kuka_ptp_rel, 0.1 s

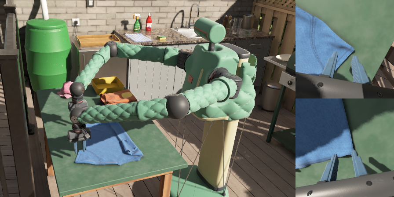R joints 94 35 -106 87 -86 76 -39, 879 -168 865, 0 0 -100, 100 0 0, 31. L joints 99 29 -114 75 -77 72 -48, 949 178 878, 0 0 -100, 100 0 0, 32. Torso joints 624. Base. Camera 1232 1521 1856, -40 -81 -44, -91 41 7

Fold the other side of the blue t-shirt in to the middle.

R: PTP_REL {A1 -0.62, A2 -0.10, A3 -0.12, A4 -0.33, A5 -0.40, A6 -0.50, A7 -0.12}
L: PTP_REL {A1 -0.71, A2 -0.20, A3 -0.07, A4 -0.40, A5 -0.34, A6 -0.53, A7 -0.07}
